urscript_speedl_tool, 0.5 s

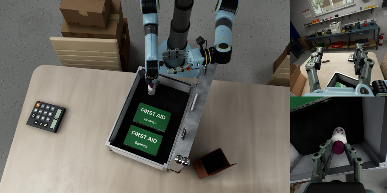R 10 1453 637, 0 100 -1, -83 0 55, 28. L 63 923 496, -98 2 -17, -16 28 95, 75. Camera 1637, -2 93 36, 100 2 0

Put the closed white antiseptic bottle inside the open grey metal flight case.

speedl(in_tool([-0.005, 0.003, 0.012, 0.00, 0.00, -0.02]), a=5) # right
rq_move(199) # right
speedl(in_tool([0.000, 0.000, 0.000, 0.00, 0.00, 0.00]), a=5) # left
rq_move(71) # left
